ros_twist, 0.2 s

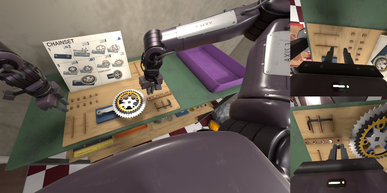R 432 -162 940, 0 0 -100, -3 100 0, 12. L 464 268 970, 0 0 -100, 100 0 0, 30. Base. Camera 124 -23 1387, 53 -19 -83, -33 -94 0

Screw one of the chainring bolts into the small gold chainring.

right_twist: {linear: {x: -0.005, y: 0.031, z: 0.127}, angular: {x: 0.03, y: 0.03, z: 1.10}}
right_gripper: {position: 0.007}
left_twist: {linear: {x: -0.002, y: -0.001, z: 0.001}, angular: {x: 0.00, y: 0.00, z: 0.00}}
left_gripper: {position: 0.030}
cmd_vel: {linear: {x: 0.000, y: 0.000}, angular: {z: 0.00}}
